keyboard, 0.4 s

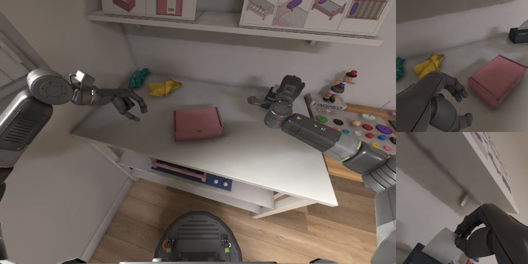R 378 343 512, 46 54 71, 29 -84 45, 0, tips 15 41 123, 23 52 125, 6 52 125, -10 43 56, -22 42 51. L -213 346 348, 47 87 -13, -27 1 -96, 29, tips 15 -25 124, 23 -69 125, 6 -69 126, -10 -40 66, -21 -39 60. Base. Head 0 46. Camera 514, 0 79 61, 100 0 0

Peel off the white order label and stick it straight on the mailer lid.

R> a80 r6 s19 q9 thumb -1 -1 0 L> d17 f4 w13 i2 e6 j4
